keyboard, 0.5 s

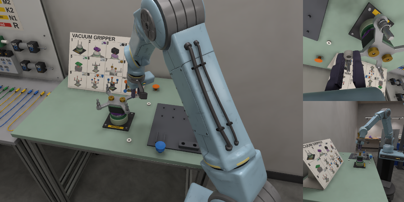R -63 493 660, -10 98 15, -83 0 -55, 17. Base. Camera 651, 1 62 78, 100 -2 0

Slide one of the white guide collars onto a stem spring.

> a88 r32 w45 x7
